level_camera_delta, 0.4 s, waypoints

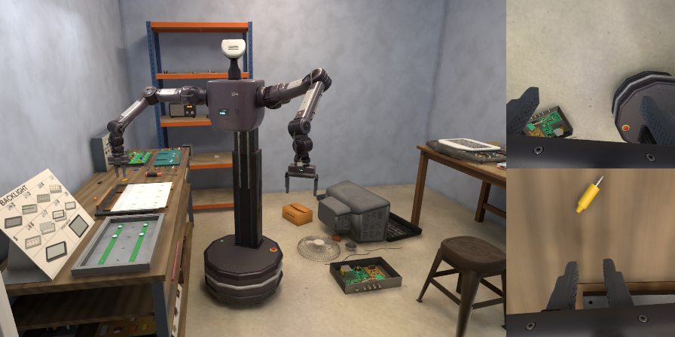R -785 596 1822, 0 100 0, 98 0 20, 26. L 203 521 1327, 0 100 0, -94 0 33, 110. Base. Camera 1418, 0 30 96, 100 1 0

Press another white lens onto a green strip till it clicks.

R501499499500499501500 L501500500500500500500 B391481360
